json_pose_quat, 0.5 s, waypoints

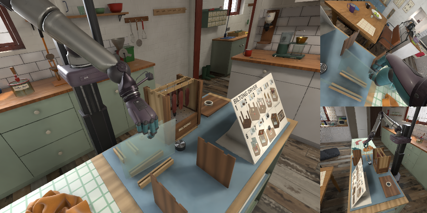R 605 14 237, 0 0 -100, 100 0 0, 0, tips 16 38 124, 22 52 125, 6 50 125, -10 41 57, -21 40 52. Base. Camera 969 -214 597, -68 53 -51, 65 76 -8
{"arm": {"position": [0.605, 0.014, 0.237], "rotation": [0.000, 0.707, 0.707, 0.001], "gripper": 0.000, "thumb": [0.016, 0.038, 0.124], "index": [0.022, 0.052, 0.125], "middle": [0.006, 0.050, 0.125], "ring": [-0.010, 0.041, 0.057], "little": [-0.021, 0.040, 0.052]}, "base": [0.000, 0.000, 0.000]}

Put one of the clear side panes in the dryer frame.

{"arm": {"position": [0.604, 0.015, 0.269], "rotation": [0.001, 0.708, 0.707, 0.002], "thumb": [0.021, 0.078, 0.100], "index": [0.019, 0.031, 0.114], "middle": [0.004, 0.028, 0.110], "ring": [-0.010, 0.043, 0.056], "little": [-0.021, 0.041, 0.051]}}
